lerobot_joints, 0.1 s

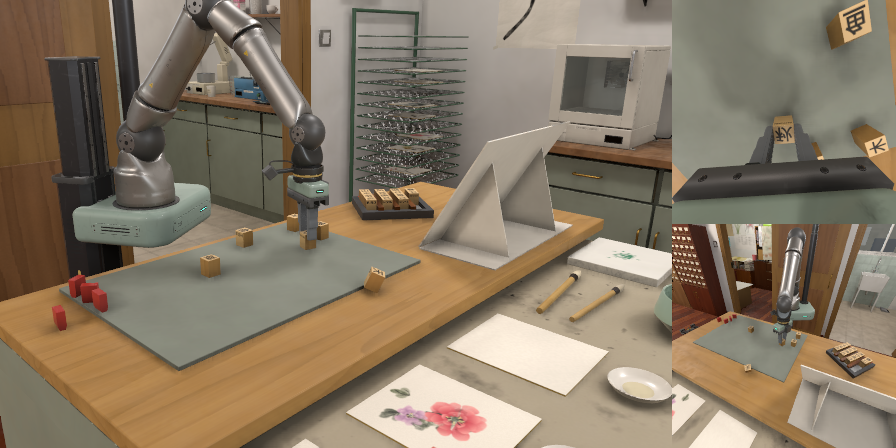R joints 10 30 -6 111 4 39 -61, 502 -119 44, 0 0 -100, -68 74 0, 27. Torso joints 511. Base. Camera 835 -1341 468, -21 93 -30, 98 22 1
{"j1.pos": 9.6, "j2.pos": 29.6, "j3.pos": -5.9, "j4.pos": 111.5, "j5.pos": 4.4, "j6.pos": 38.9, "j7.pos": -60.7, "grip.pos": 24, "t1.pos": 510.7, "forward.pos": 0.0, "left.pos": 0.0, "turn_left.pos": 0.0}

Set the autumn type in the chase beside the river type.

{"j1.pos": 9.5, "j2.pos": 29.1, "j3.pos": -6.0, "j4.pos": 111.4, "j5.pos": 4.3, "j6.pos": 39.5, "j7.pos": -60.6, "grip.pos": 0, "t1.pos": 510.8, "forward.pos": 0.0, "left.pos": 0.0, "turn_left.pos": 0.0}
